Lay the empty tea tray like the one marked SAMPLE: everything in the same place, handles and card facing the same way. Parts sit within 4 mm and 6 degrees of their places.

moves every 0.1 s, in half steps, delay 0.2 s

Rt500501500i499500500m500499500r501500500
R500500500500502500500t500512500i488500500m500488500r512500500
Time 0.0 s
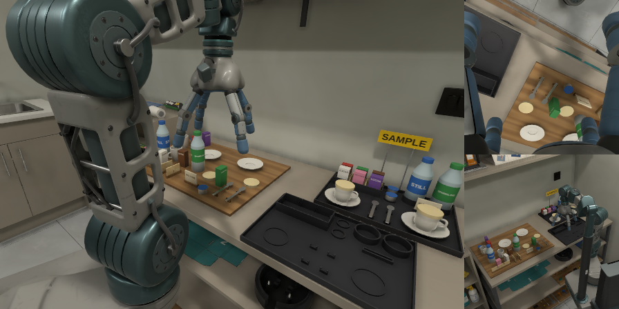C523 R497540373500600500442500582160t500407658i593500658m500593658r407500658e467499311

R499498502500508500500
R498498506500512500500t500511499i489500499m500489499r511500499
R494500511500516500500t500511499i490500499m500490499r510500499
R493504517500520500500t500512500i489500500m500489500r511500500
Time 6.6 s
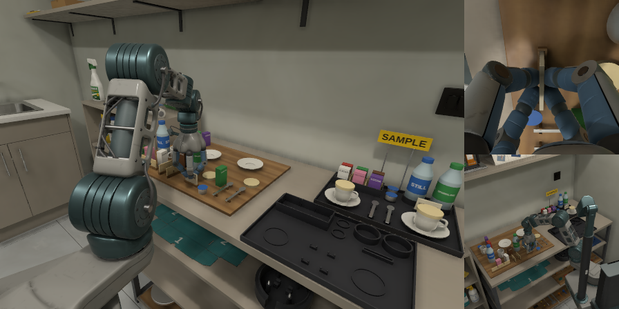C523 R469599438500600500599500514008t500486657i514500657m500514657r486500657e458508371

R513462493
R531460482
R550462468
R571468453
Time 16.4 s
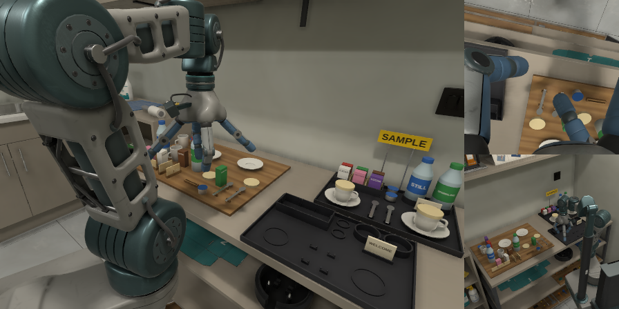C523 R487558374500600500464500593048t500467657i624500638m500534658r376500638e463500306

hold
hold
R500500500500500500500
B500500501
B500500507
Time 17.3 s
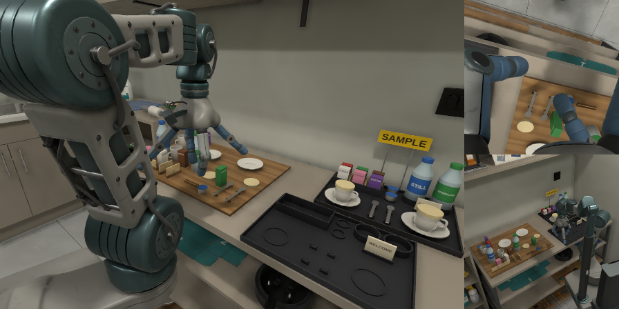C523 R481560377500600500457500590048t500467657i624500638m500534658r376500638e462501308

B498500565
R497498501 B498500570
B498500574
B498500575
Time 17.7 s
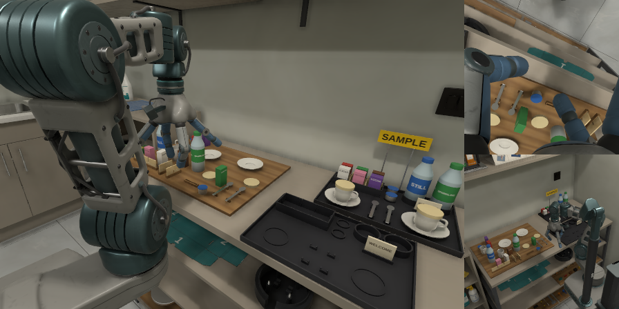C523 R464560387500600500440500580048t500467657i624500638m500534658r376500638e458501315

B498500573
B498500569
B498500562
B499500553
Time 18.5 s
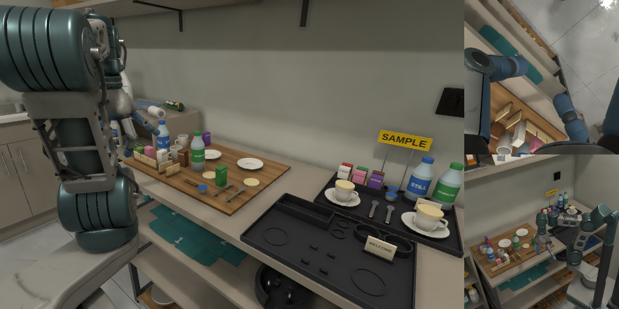C523 R427560396500600500416500554048t500467657i624500638m500534658r376500638e447501326

B513500489
B527499478
B539499468
R503502503 B549498462
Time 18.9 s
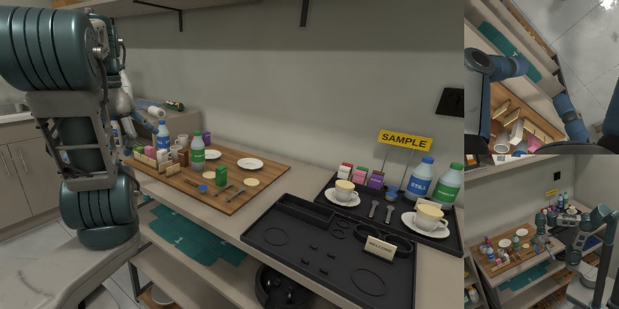C523 R432560400500600500417500556048t500467657i624500638m500534658r376500638e450501331

B556498457
B560497454
B560497454
B557498458
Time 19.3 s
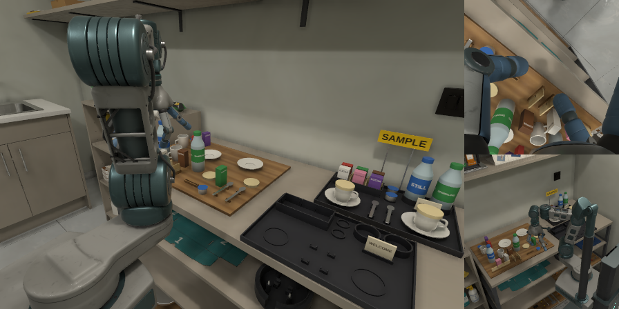C523 R455560420500600500425500566048t500467657i624500638m500534658r376500638e464501348

B550498465
B540499470
B528499478
B515499490
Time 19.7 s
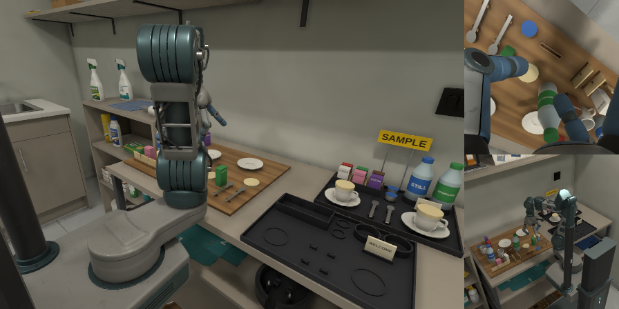C523 R479560435500600500434500575048t500467657i624500638m500534658r376500638e479501362

hold
hold
hold
hold
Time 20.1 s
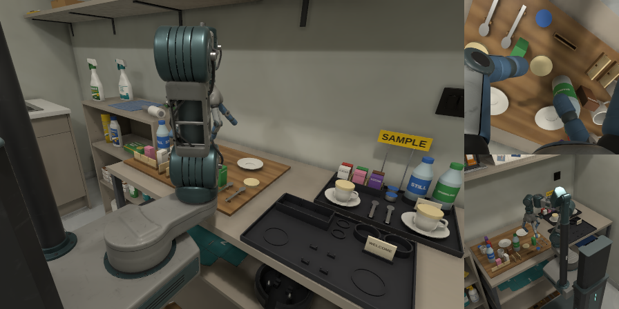C523 R483560437500600500435500576048t500467657i624500638m500534658r376500638e482501365

hold
hold
R499484502500496500500m500498499 B500500500
R494470505500490500500t500503499i498500501m500494498r502500502
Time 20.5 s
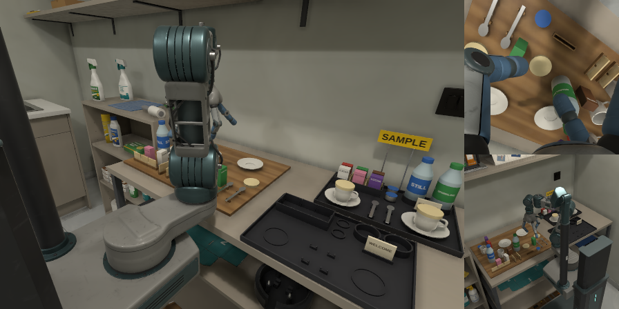C523 R483560437500600500435500576048t500467657i624500638m500534658r376500638e482501365

R487464508502482501500t500499500i500500499m500499500r501500500
R479466512502478501500t500502499i499500501m500496499r501500501
R473470519502474501500t500499501i501500499m500502501r499500499
R465478525503470499500t500500501m500502501
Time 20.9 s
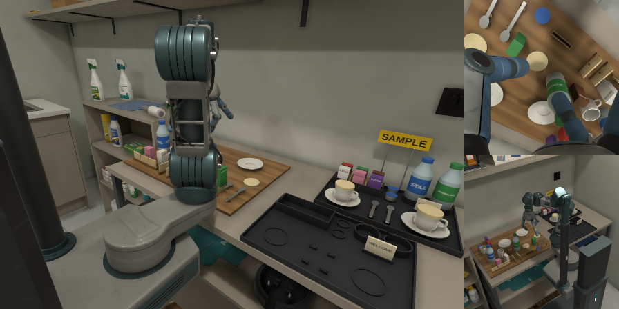C523 R480553438500600501427499568044t500467657i623500638m500531657r377500639e482500367

R459486531503466499500
R454492534503464499500
R449500534503462499500e478498535
R449504534503462499500e475498534
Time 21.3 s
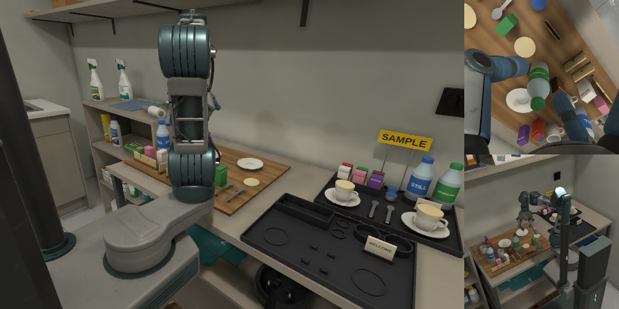C523 R472550445500600503412499548046t500467658i624500638m500532657r376500638e481499373

R451508535503466499500e473498533
R456510532502470501500e456498534
R462512528502474501500e430498528
R470508522502480501500e412502520
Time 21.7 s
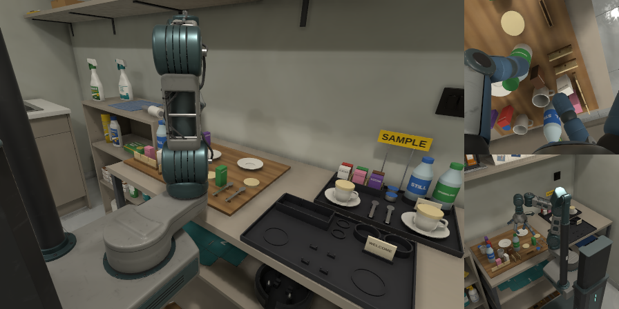C523 R462551452500600504403499524046t500467658i624500638m500532658r376500638e474499381

R478506516503484499500e400502512
R482506511501486498500e396502505
R480504510501488498500e410500501
R480502510501488498500e427498500
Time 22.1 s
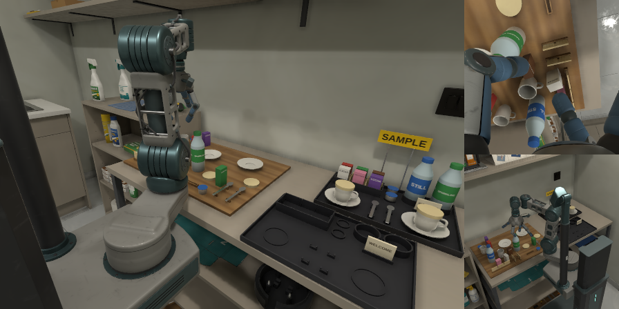C523 R456554456500600505401499510046t500467658i624500638m500532658r376500638e454499384

R473506519503480499500e439496506
R459512529503470499500e456496513
R451516537503464497500
R448524538503462497500
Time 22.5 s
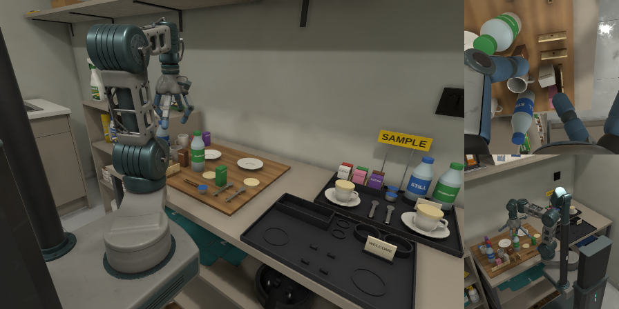C523 R449556460499600506400499494046t500467658i624500638m500532658r376500638e442499386

R446528537504462499500
R446532537504462501500
R448534538504462501500
R448536538505462504500
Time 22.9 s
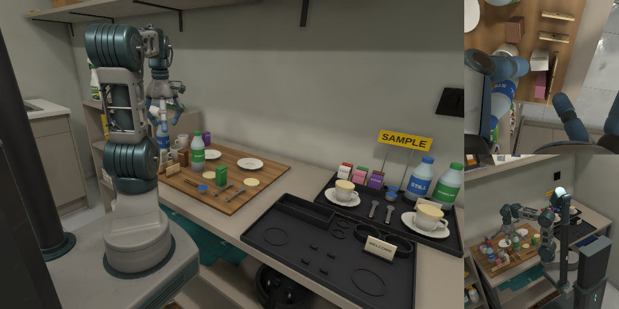C523 R438562468498600507406500466046t500467658i624500638m500532658r376500638e440498392

R449540536505462506500
R451542535504462508500
R454546534504462508500
R457550530505464506500
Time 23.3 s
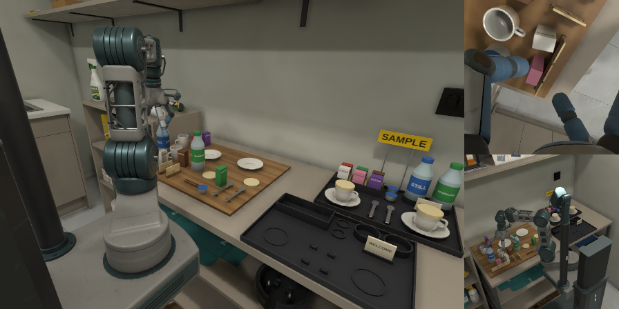C523 R427570476493599508419499441046t500467658i624500638m500532658r376500638e439499400

R464550526505468504500
R472548521505472504500
R483542514504478501500
R492536506504486501500
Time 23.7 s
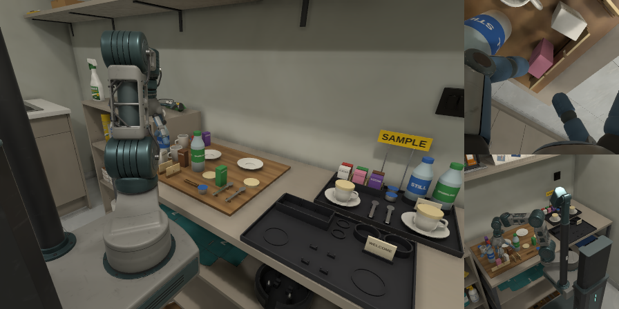C523 R418581482488599508436499423046t500467658i624500638m500532658r376500638e438501408

R495522503502492501500
hold
hold
hold
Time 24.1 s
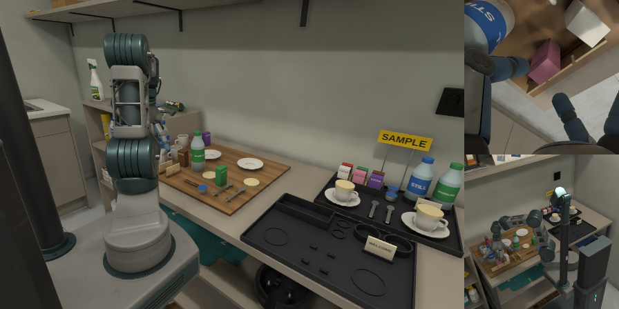C523 R417586483487599508442499418046t500467658i624500638m500532658r376500638e438501410

R501510498t500505500m500495500e490500497
R501520498502502501500e490502499
R500524500t500505500m500495500
R502524501t500505500m500495500
R502522501t500505500m500495500
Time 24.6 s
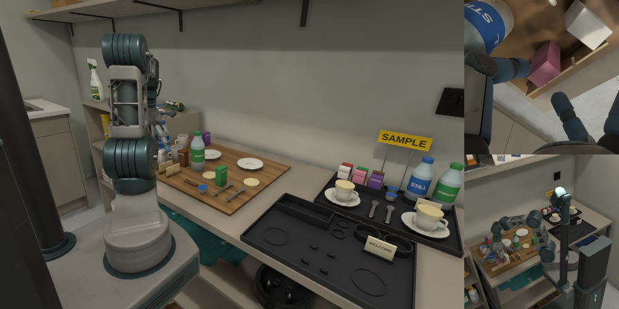C523 R417589483487599509441500419038t500472658i624500638m500528658r376500638e437501410

R500518500t500505500m500495500
Rt500505500m500495500
Rt500505500m500495500
R500500500t500506500m500495500
